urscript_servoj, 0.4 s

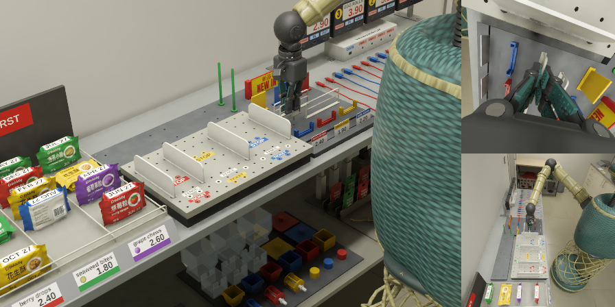R joints 125 37 44 120 -74 -58 -21, 628 -146 39, -1 0 -100, 100 -3 -1, 3. Torso joints 612. Camera -571 1155 975, 64 -57 -52, -68 -73 -4
servoj([2.1827, 0.6452, 0.7723, 2.0957, -1.2966, -1.0123, -0.3637])
rq_move(249)
set_torso([0.612])

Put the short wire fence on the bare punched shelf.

servoj([2.2764, 0.6021, 0.8696, 2.0859, -1.1472, -1.1078, -0.3614])
rq_move(255)
